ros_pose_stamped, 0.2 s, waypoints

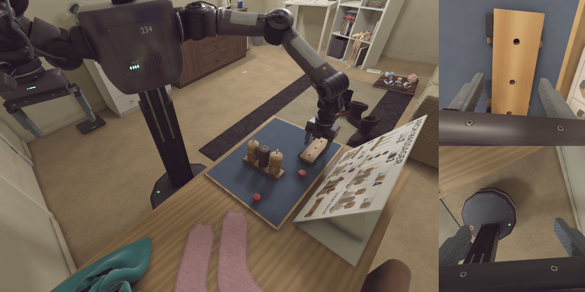R 367 -248 397, 0 0 -100, 0 -100 0, 110. L 493 534 44, 0 0 -100, 94 33 -1, 72. Base. Camera 901 -57 662, -68 26 -68, 43 90 -9
right_pose: {position: {x: 0.3673, y: -0.2482, z: 0.3972}, orientation: {x: -1.000, y: 0.000, z: 0.001, w: 0.000}}
right_gripper: {position: 0.1100}
left_pose: {position: {x: 0.4930, y: 0.5340, z: 0.0436}, orientation: {x: -0.578, y: -0.816, z: 0.002, w: 0.002}}
left_gripper: {position: 0.0721}
base: {forward: 0.0000, left: 0.0000, turn_left: 0.000}

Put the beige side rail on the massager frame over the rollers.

right_pose: {position: {x: 0.3677, y: -0.2480, z: 0.3970}, orientation: {x: -1.000, y: 0.000, z: 0.001, w: 0.000}}
left_pose: {position: {x: 0.4931, y: 0.5341, z: 0.0292}, orientation: {x: -0.578, y: -0.816, z: 0.001, w: 0.001}}
base: {forward: -0.0001, left: 0.0000, turn_left: 0.000}
